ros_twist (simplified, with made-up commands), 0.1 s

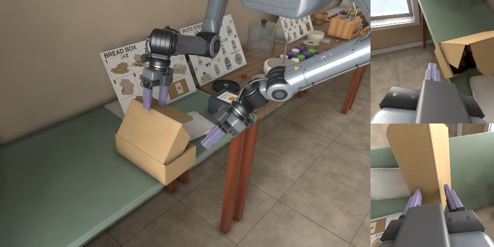R 567 -95 1002, 20 0 -98, 98 5 20, 60. L 554 131 951, 66 -30 -69, -42 -91 -1, 0. Camera 1133 603 1520, -59 -58 -56, -71 71 1

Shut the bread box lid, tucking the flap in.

right_twist: {linear: {x: -0.022, y: 0.007, z: -0.025}, angular: {x: 0.00, y: 0.00, z: 0.00}}
right_gripper: {position: 0.060}
left_twist: {linear: {x: 0.243, y: -0.002, z: -0.033}, angular: {x: 0.14, y: 0.48, z: -0.90}}
left_gripper: {position: 0.000}
